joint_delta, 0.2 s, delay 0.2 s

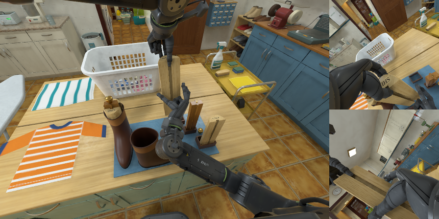R joints 20 18 -54 123 -69 -79 159, 502 -71 403, 91 34 23, 33 -94 7, 81, tips 13 -11 103, 20 89 105, 6 90 106, -8 34 55, -18 33 50. L joints 137 1 -121 79 114 -68 84, 538 -55 501, -10 -11 -99, -96 -26 13, 26, tips 13 -18 104, 20 -57 105, 6 -57 105, -8 -36 47, -19 -35 43. Torso joints 898. Base. Head -6 48. Camera 134 -9 716, 66 -7 -75, -10 -100 0

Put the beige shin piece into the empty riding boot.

R412538573606547570390500t500500500i500501499m500500500r500500500l500500500 L499500501497501498498485t502476492i498513496m500511496r500500500l500500500 B500500500 E500500
